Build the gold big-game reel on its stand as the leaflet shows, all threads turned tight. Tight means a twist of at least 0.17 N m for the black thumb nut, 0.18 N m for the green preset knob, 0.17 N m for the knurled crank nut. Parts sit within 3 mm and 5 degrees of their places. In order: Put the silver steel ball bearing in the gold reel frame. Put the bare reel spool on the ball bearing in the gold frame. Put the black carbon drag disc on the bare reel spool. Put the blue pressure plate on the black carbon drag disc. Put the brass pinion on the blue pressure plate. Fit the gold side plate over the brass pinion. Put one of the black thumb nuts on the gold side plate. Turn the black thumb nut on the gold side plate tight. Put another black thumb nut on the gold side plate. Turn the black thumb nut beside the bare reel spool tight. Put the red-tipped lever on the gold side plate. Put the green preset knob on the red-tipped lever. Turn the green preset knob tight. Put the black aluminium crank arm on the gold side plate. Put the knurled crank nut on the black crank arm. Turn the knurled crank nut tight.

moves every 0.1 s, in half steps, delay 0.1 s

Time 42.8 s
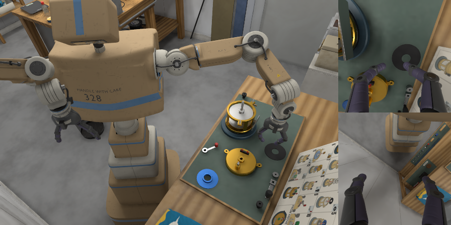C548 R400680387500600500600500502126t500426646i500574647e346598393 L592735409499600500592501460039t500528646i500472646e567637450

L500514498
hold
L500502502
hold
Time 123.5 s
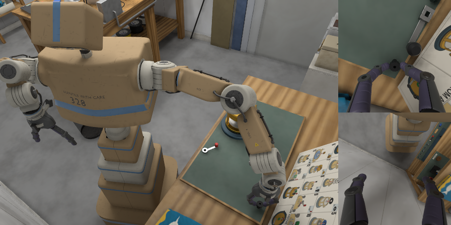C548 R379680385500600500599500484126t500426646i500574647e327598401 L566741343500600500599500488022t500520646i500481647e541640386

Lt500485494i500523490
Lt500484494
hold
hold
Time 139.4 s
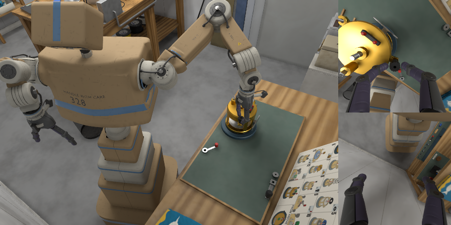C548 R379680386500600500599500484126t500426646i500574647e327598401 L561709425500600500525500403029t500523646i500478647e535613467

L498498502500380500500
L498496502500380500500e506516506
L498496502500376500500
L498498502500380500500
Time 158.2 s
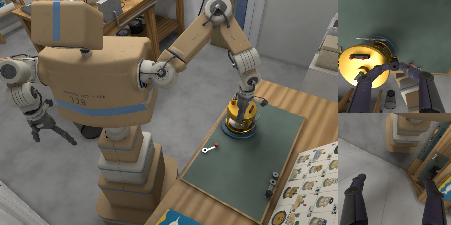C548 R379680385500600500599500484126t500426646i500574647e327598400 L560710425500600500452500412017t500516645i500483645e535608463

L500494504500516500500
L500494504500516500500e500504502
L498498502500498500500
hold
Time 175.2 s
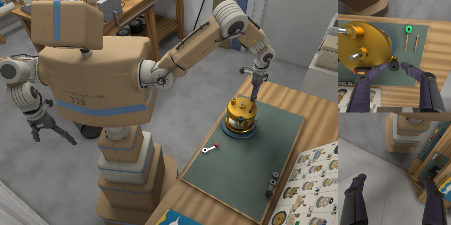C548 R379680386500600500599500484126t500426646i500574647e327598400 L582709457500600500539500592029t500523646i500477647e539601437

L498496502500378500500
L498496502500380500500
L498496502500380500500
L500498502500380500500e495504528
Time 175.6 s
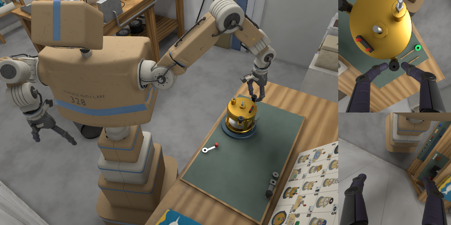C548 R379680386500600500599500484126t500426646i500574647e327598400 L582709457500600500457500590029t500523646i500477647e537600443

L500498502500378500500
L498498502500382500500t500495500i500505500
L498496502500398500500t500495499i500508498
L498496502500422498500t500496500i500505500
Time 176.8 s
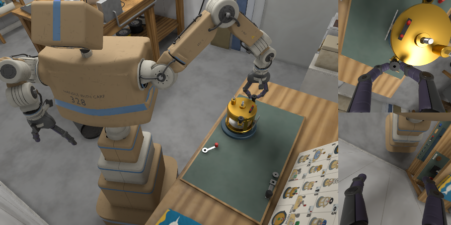C548 R379680386500600500599500484126t500426646i500574647e327598400 L582709457500600500401500514018t500517645i500483646e535601452

L498496502500606500500t500481492i500527487
L498496502500620500500t500482492i500526488
L498496502500622500500t500483493
L498496502500620500500i500525489e512502465
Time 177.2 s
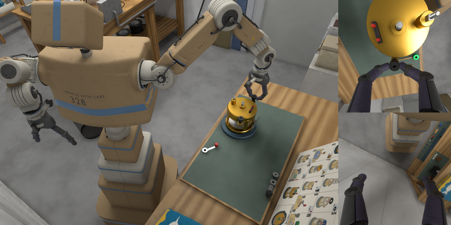C548 R379680386500600500599500484126t500426646i500574647e327598400 L582709457500600500438500578018t500517645i500483646e536600447

L498496504500618500500
L498496504500622500500i500524489
L498496504500624500500
L498496504500622500500t500485494i500523490
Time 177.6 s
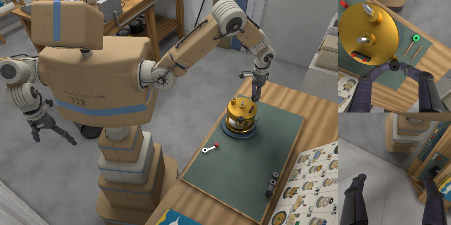C548 R379680385500600500599500484126t500426646i500574647e327598400 L582709456500600500517500599018t500517645i500482646e538601440

L498496504500620500500e516512465
L498496504500620500500t500486494i500522490
L498496504500620500500i500522491
L498496506500618498500
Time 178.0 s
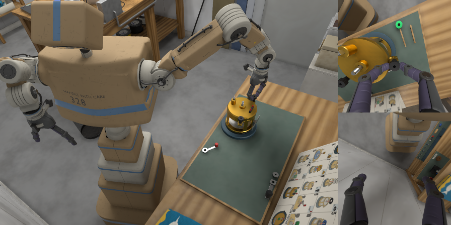C548 R379680385500600500599500484126t500426646i500574647e326598400 L582709456500600500586501552018t500517645i500483646e541603433

L498496506500620498500
L498496506500622498500
L498496506500622500500i500521491
L500496506500618500500
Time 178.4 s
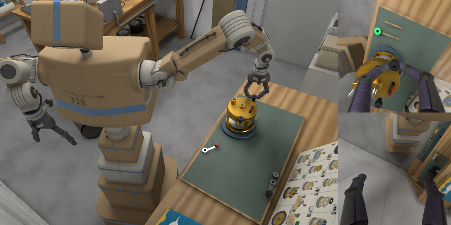C548 R379680385500600500599500484126t500426646i500574647e326598400 L582709456500600500595500470018t500518646i500483646e543606428

L500496506500620498500
L500496504500620498500
L500496504500622498500e513528475
L500496504500620498500
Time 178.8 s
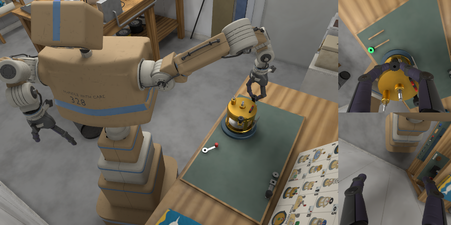C548 R379680386500600500599500484126t500426646i500574647e326598400 L582709456500600500540500408018t500518646i500483646e545610424

L500496504500622498500
L502496504500620500500
L502496504500618500500t500489496i500516494
L500496504500602500500t500496499i500506498
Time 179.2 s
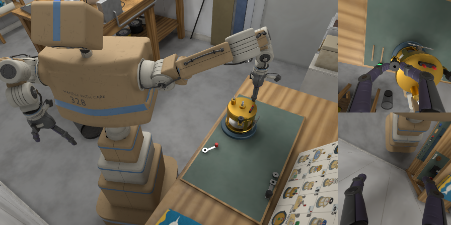C548 R379680386500600500599500484126t500426646i500574647e327598400 L582709456500600500458500409018t500518646i500483646e548615420

L500496504500572498500t500501500i500499500
L500496502500516498500t500503500i500497500
L500496502498462500500t500503499i500496500
L500498502498418500500
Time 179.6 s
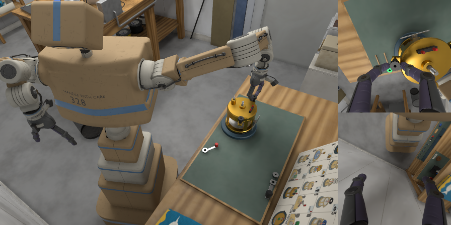C548 R379680385500600500599500484126t500426646i500574647e327598400 L582709457500600500430501429024t500521646i500481646e549618418

L498498502500392500500
L498498502500382500500
L498496502500378500500i500499500
L498496502500380500500e491482514
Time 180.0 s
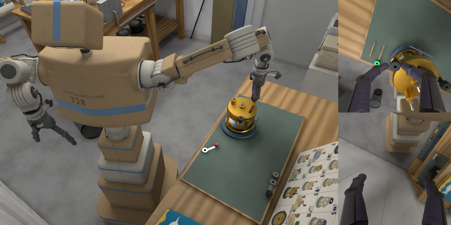C548 R379680385500600500599500484126t500426646i500574647e327598400 L582709457500600500497500400027t500522645i500479646e547614421

L498496502500378500500t500501501i500499500
L498498502500378500500
L498498502500378500500
L498498502500380500500
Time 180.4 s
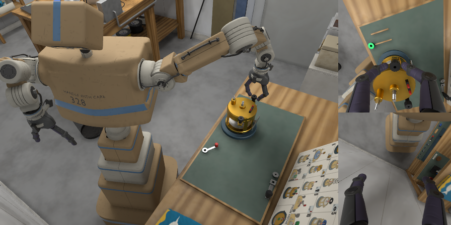C548 R379680386500600500599500484126t500426646i500574647e327598400 L582709457500600500574500432029t500523646i500478646e545609425

L498496502500380500500
L500496502500378500500
L498498502500378500500
L498498502500380500500e491488520
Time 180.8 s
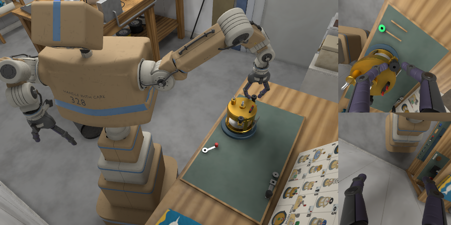C548 R379680386500600500599500484126t500426646i500574647e327598400 L582709457500600500599500510029t500524646i500478646e542605430

L498496502500378500500
L500496502500382500500
L500498502500380500500
L498498502500378500500
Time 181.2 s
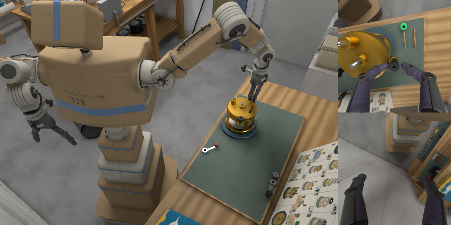C548 R379680385500600500599500484126t500426646i500574647e327598400 L582709457500600500558500581029t500524646i500478646e540602435

L498498502500378500500
L498496502500380500500
L498496502500380500500e493500526
L498496502500380500500
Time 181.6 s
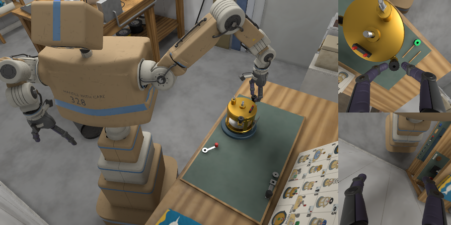C548 R379680386500600500599500484126t500426646i500574647e327598400 L582709457500600500475500597029t500523646i500478646e538601442

L498498502500382500500
L500498502498380500500
L500498502500380500500t500495500i500504500e495506528
L498496502500400500500
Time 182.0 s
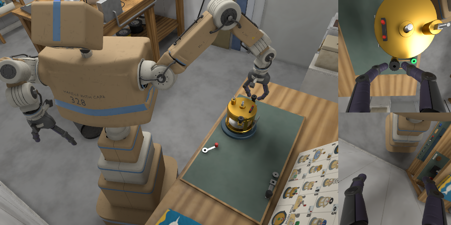C548 R379680386500600500599500484126t500426646i500574647e327598400 L582709457500600500411500546029t500523646i500478646e536601448

L498496502500422500500t500495500i500504500
L498498502500458500500t500497499i500504499
L498498502500484500500t500490496i500514495
Lt500485493i500521491
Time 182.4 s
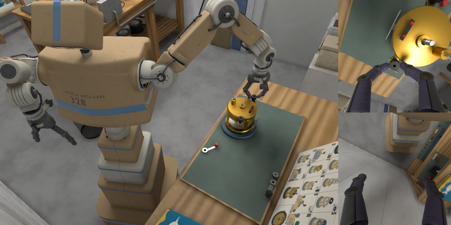C548 R379680386500600500599500484126t500426646i500574647e327598400 L582709457500600500400500502022t500519646i500481646e535602452

Li500521491
L500496500500506500500t500484494i500522491
L500496500500528500500t500482493i500525489
L500496500500554498500t500480492i500527487
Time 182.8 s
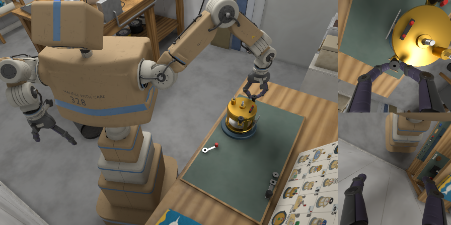C548 R379680386500600500599500484126t500426646i500574647e327598400 L582709457500600500400500504018t500518645i500483646e535602452

L498496500498586498500t500479491i500528486e507494474
L498496500498608500500t500480491i500528487
L498496500500622500500t500481491i500527487
L496496500500624500500t500482492i500526488
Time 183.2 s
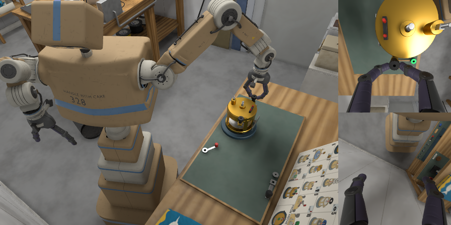C548 R379680386500600500599500484126t500426646i500574647e327598400 L582709457500600500421500562018t500517645i500483646e536601448

L496496500500622500500t500483493i500525489
L496496500500622500500i500524489
L494496502500624500500t500484493
L494496502500622500500i500523490e514508463
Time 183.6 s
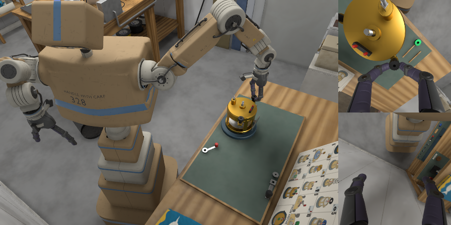C548 R379680386500600500599500484126t500426646i500574647e326598400 L583709456500600500496500600018t500517646i500483646e538601442

L494496504502620500500
L494496504502622500500
L494496506500620500500t500485494
L496496506500622500500
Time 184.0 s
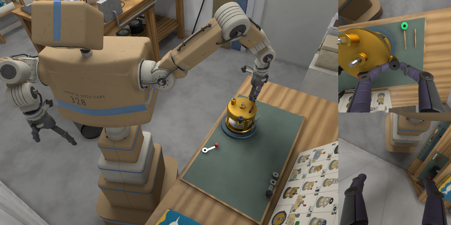C548 R379680385500600500599500484126t500426646i500574647e326598400 L582709456500600500573500568018t500517646i500483646e540602435

L496496508500620500500
L498496508502620500500i500522491
L498496508502622500500
L498496508502622500500t500486494i500521491e515524471
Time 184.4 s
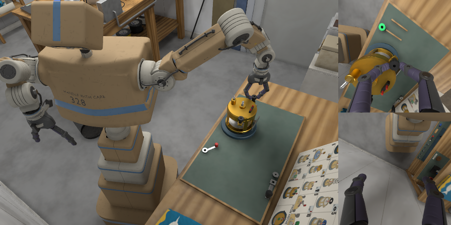C548 R379680385500600500599500484126t500426646i500574647e326598400 L582709456500600500599500490018t500517646i500483646e542605430

L500496508500620500500e515526473
L500496508500622498500i500520491
L502496508500622498500
L502496508500620498500
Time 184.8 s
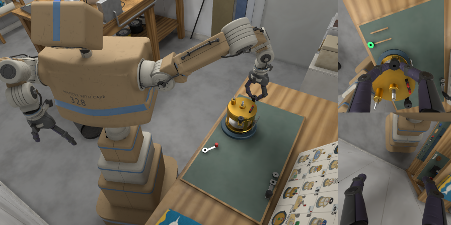C548 R379680385500600500599500484126t500426646i500574647e327598400 L581709456500600500558500418018t500517646i500483646e545609424

L502496506500622498500
L504496506500622498500t500485494i500522491
L504496504500620498500
L504496504500618498500t500488495i500517493
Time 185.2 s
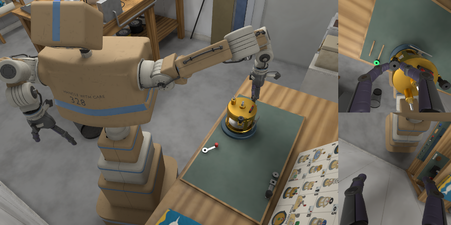C548 R379680386500600500599500484126t500426646i500574647e327598400 L581709456500600500478500403018t500518646i500483646e547614421

L502496504500602498500t500496499i500506498
L502496502500574500500t500501500i500499500
L502496502500518500500t500503500i500497500
L502496502500462500500t500503500i500496500
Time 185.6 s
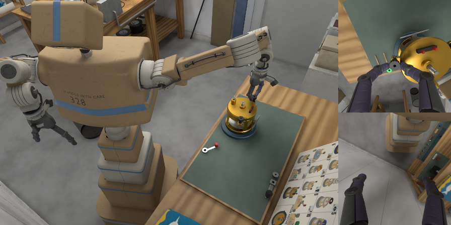C548 R379680386500600500599500484126t500426646i500574647e327598400 L582709457500600500425500434022t500520646i500482646e549618419

L500496502500418498500
L498496502500392500500i500499500e494482508
L498496502500382500500
L498496502500380500500t500501500i500499500
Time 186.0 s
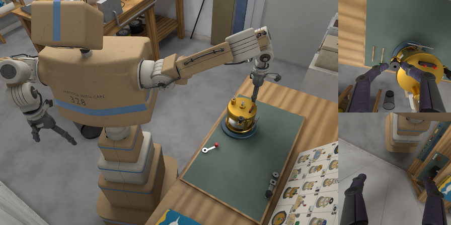C548 R379680386500600500599500484126t500426646i500574647e327598400 L582709457500600500475500403027t500522646i500479646e548615420

L498498502500380500500
L498496502500380500500
L498496504500378500500t500501500
L498498504500378500500
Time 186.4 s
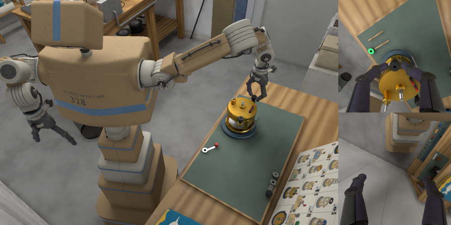C548 R379680386500600500599500484126t500426646i500574647e327598400 L582709457500600500556500417028t500523646i500478646e546610424

L498498502500380500500
L500496502500378500500
L498496502500380500500e489486518
L498498502500378500500i500499501
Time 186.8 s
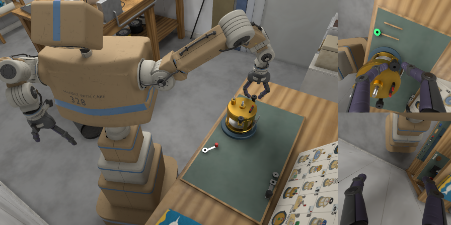C548 R379680386500600500599500484126t500426646i500574647e327598400 L582709457500600499599500488029t500524646i500478646e543606429

L498498502500378500500
L500496502500378500500
L498496502500378500500
L498498502500380500500
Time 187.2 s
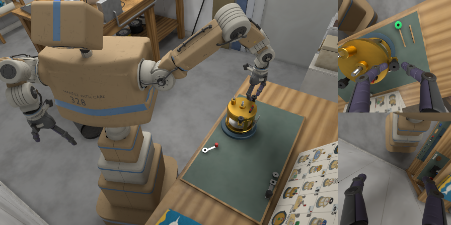C548 R379680386500600500599500484126t500426646i500574647e327598400 L582709457500600500574500568030t500524646i500477647e541603434

L498498502500382500500
L498498502500380502500e493498526
L498496502500378500500
L500496502500376500500
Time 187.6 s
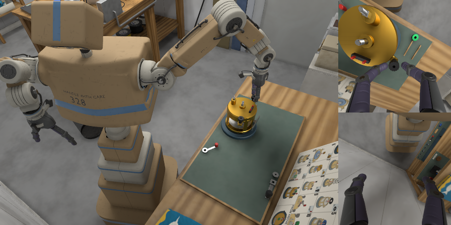C548 R379680386500600500599500484126t500426646i500574647e327598400 L582709457500600500499500600030t500524646i500477647e538601440

L500496502500378500500
L498498502498380500500e495502528
L498498502500380500500
L498498502500384500500t500495500i500506500
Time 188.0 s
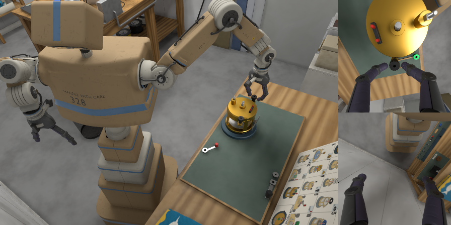C548 R379680386500600500599500484126t500426646i500574647e327598400 L582709457500600500424500564030t500524646i500477647e537601446

L500496502500400500500
L498496504500424500500t500498499i500503499
L498498502500456500500t500493498i500510497
Lt500487495i500519492
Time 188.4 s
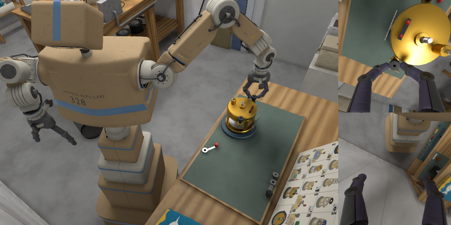C548 R379680386500600500599500484126t500426646i500574647e327598400 L582709457500600500400500506023t500520646i500481647e535601451

Lt500480492i500528487
Lt500480491i500529485
L498496502500504500500i500529486
L498496502500526500500t500481492i500527487
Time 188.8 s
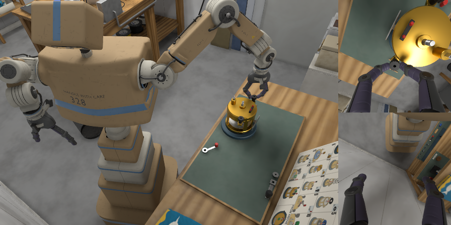C548 R379680386500600500599500484126t500426646i500574647e327598400 L582709457500600500400500503018t500518645i500483646e535602452

L498496502500554500500t500482492
L498496502500586498500i500526488
L498496502500608500500e510496466
L498496502500620500500t500482493
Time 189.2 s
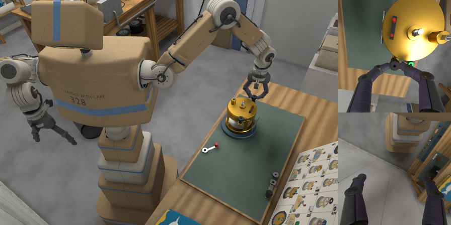C548 R379680386500600500599500484126t500426646i500574647e327598400 L582709457500600500411500545018t500518645i500483646e536601450

L498496502500622500500t500483493
L498496502500622500500i500526488
L498496502500620500500i500525489
L498496504500620500500e514508465
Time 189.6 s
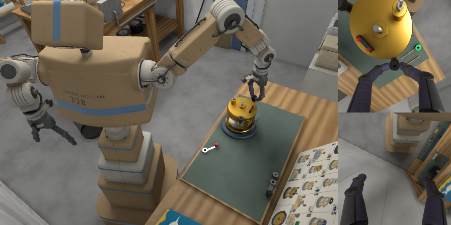C548 R379680386500600500599500484126t500426646i500574647e327598400 L582709456500600500476500597018t500517645i500483646e538600443

L496496504500622500500t500485494i500524490
L496496504500620500500i500523490
L498496504500622500500t500486494i500522490
L498496504500622500500t500487495i500521491
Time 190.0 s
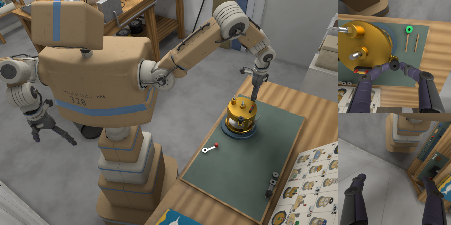C548 R379680385500600500599500484126t500426646i500574647e326598400 L582709456500600500557500582018t500517645i500483646e540602436

L498496504500620500500
L498496506500622500500
L498496506500622498500i500520492
L498496506500622498500e515522469
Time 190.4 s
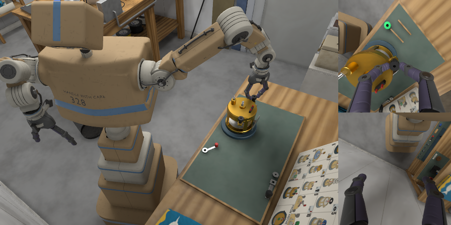C548 R379680385500600500599500484126t500426646i500574647e326598400 L582709456500600500599500510018t500518645i500483646e542604431

L498496506500620500500t500488495i500519492
L500496506500620500500
L500496506500622498500i500518493
L500496506500622498500
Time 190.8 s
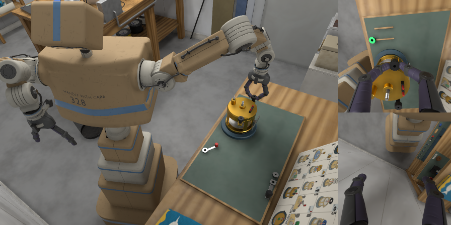C548 R379680385500600500599500484126t500426646i500574647e326598400 L582709456500600500574500433019t500518646i500483646e545608426

L500496504500622498500
L502496504500622500500
L502496504500620500500
L500496504500620498500
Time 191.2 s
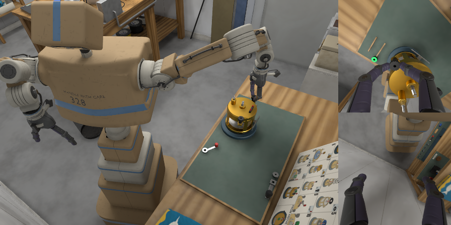C548 R379680386500600500599500484126t500426646i500574647e327598400 L582709456499600500497500400019t500518646i500483646e547613422

L500496504500618498500t500490497i500513495
L500496502500600500500t500497499i500505499
L500496502500572500500t500501500i500499500
L500496502498518500500t500503500i500497500
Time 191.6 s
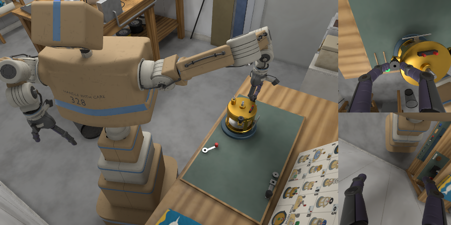C548 R379680386500600500599500484126t500426646i500574647e327598400 L582709457500600500430500429020t500519646i500482647e549617419

L500496502498464500500t500504500i500496500
L500498502500418500500e496490506
L498498502500392500500t500501500i500497500
L498498502500382500500
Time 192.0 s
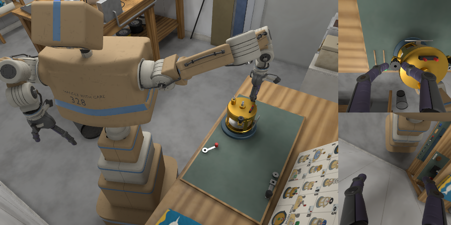C548 R379680386500600500599500484126t500426646i500574647e327598400 L582709457500600500455500411028t500523646i500479647e549617420

L498496502500380500500
L498496502500378500500i500499500
L498496502500378500500t500501500
L498498502500380500500
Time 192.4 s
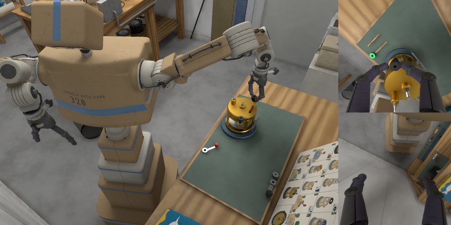C548 R379680386500600500599500484126t500426646i500574647e327598401 L582709457500600499537500407029t500523646i500477647e546612423

L498498502502380500500
L498498502502378500500
L498496502500378500500e491484518
L500496502500378500500
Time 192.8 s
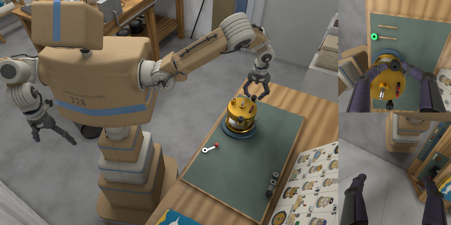C548 R379680385500600500599500484126t500426646i500574647e327598400 L582709457500600500594500467030t500524646i500477647e544607427

L500496502500380500500
L498496502500380500500
L498498502500378500500
L498498504500380500500
